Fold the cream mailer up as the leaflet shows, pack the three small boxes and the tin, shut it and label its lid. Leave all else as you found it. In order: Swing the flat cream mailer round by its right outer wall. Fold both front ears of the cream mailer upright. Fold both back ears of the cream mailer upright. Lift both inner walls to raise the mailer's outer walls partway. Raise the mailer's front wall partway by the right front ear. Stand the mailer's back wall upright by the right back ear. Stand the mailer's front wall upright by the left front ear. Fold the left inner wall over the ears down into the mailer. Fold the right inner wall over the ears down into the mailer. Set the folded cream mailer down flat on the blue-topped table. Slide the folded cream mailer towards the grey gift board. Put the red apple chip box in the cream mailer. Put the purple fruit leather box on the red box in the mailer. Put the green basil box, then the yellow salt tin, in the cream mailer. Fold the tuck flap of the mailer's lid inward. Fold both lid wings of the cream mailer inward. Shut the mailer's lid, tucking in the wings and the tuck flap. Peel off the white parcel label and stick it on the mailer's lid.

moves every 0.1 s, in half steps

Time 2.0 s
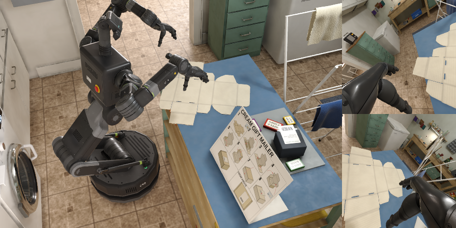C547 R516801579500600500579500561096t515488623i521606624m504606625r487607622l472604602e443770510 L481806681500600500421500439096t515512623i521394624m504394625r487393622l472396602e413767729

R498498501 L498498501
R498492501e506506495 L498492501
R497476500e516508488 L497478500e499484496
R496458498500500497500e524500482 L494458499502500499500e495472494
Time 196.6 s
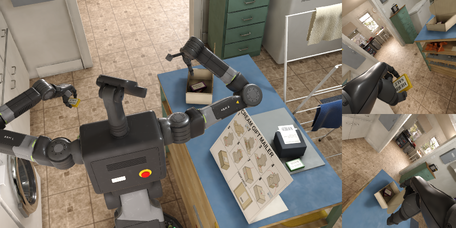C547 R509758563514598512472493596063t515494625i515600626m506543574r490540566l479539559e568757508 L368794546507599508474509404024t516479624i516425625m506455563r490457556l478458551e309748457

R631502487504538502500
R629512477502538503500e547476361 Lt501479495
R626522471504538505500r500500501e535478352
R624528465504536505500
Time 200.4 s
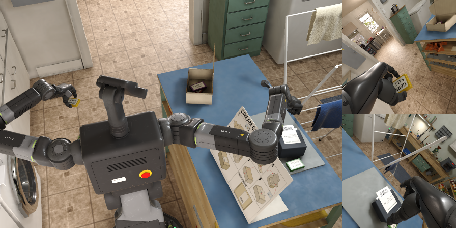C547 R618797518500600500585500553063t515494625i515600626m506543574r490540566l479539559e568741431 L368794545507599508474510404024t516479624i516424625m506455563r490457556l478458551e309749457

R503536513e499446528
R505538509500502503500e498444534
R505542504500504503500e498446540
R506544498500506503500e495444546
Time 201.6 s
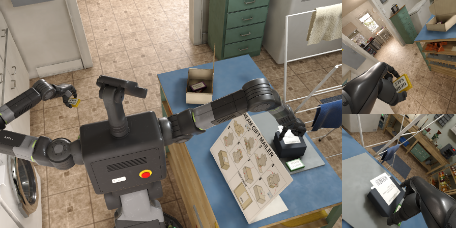C547 R626821506494600499591506540063t515494625i515600626m506543574r490540566l479539559e565713465 L368794545507599508474510404024t516479624i516424625m506455563r490457556l478458551e309749457

R519510453500510500500e492488565
R517504454500508500500e492494562
R519498455499508498500e491498557
R517492457499508498500e492502552
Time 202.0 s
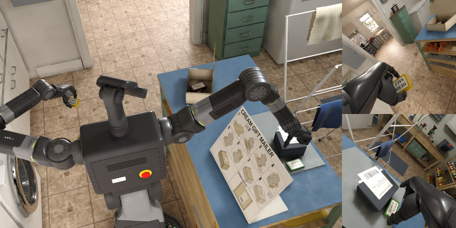C547 R629823497494600499593506536063t515494625i515600626m506543574r490540566l479539559e564712477 L368794545507599508474510404024t516479624i516424625m506455563r490457556l478458551e309749457

R514490462499508498500e493504546
R511490469e495506539
R511488471499504498500e497506535
R509488475499504498500e496506528
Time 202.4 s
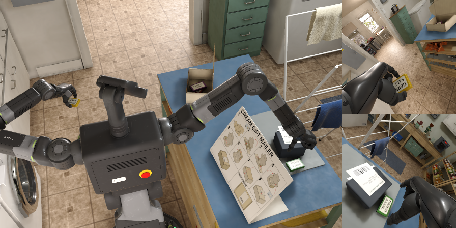C547 R632821490495600499595505532063t515494625i515600626m506543574r490540566l479539559e563713486 L368794545507599508474510404024t516479624i516424625m506455563r490457556l478458551e309749457

R507488482e497506522
R504490489e498504514
R501492494e499502508
hold
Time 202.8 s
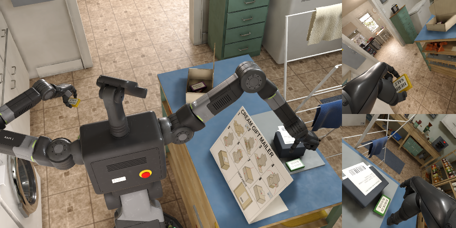C547 R634819487496600499595505531063t515494625i515600626m506543574r490540566l479539559e562713489 L368794545507599508474510404024t516479624i516424625m506455563r490457556l478458551e309749457

hold
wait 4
R496496501
hold
hold
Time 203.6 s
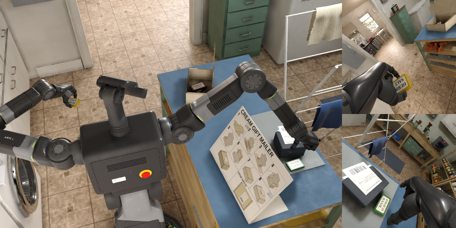C547 R633819487495600499595505531063t515494625i515600626m506543574r490540566l479539559e562713489 L368794545507599508474510404024t516479624i516424625m506455563r490457556l478458551e309749457

hold
R498526501502500499500
R498556501500500497500
R496580501500500497500e532556503
